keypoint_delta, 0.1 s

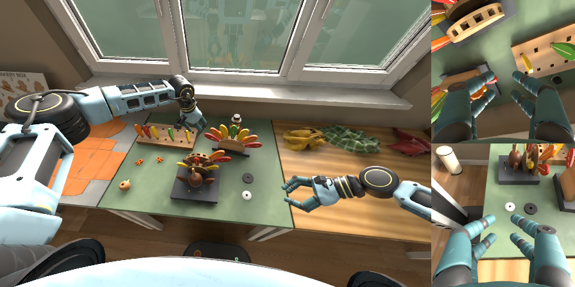R 254 499 172, -72 68 9, 11 -2 99, 23, tips 19 -20 131, 19 20 131, -19 20 131, -19 -20 131. L -89 468 464, 10 98 17, -86 0 51, 28, tips 19 22 131, 19 -22 131, -19 -22 131, -19 22 131. Base. Camera 633, 0 78 63, 100 0 0

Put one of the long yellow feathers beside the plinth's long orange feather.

R500500500501500505500500496t500500500i500501499m500500500r500500500 L459513518483493521503492548t500500500i500500500m500500500r500500500 B500500500
